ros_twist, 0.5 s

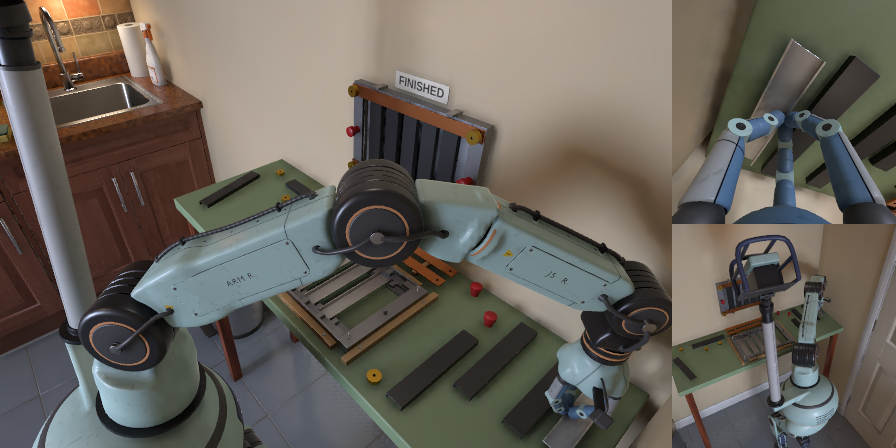R 457 -444 24, 0 0 -100, 0 100 0, 0, tips 0 -8 147, 6 5 146, -6 5 146. Base. Camera -67 -503 677, 50 63 -59, 78 -63 -2

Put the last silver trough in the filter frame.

twist: {linear: {x: -0.040, y: 0.147, z: 0.082}, angular: {x: -0.03, y: -0.02, z: 0.00}}
gripper: {position: 0.000}
thumb: {thumb_x: 0.000, thumb_y: 0.000, thumb_z: 0.000}
index: {index_x: 0.000, index_y: 0.000, index_z: 0.000}
middle: {middle_x: 0.000, middle_y: 0.000, middle_z: 0.000}
cmd_vel: {linear: {x: 0.000, y: 0.000}, angular: {z: 0.000}}
